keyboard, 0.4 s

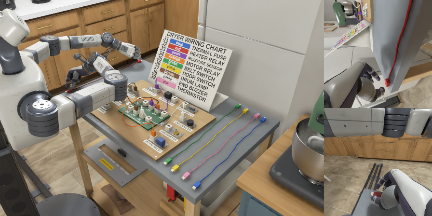R -506 754 1301, -48 76 -43, -66 1 75, 10, tips 15 29 124, 15 65 125, 6 44 75, -10 41 66, -21 39 59. L -161 754 1642, 58 60 55, -69 0 72, 10, tips 16 -29 124, 15 -65 126, 7 -44 74, -10 -40 66, -22 -39 59. Base. Camera 789, -1 57 82, 100 2 0

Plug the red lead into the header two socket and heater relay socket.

R> d1 f13 w2 e2 L> a3 f12 w2
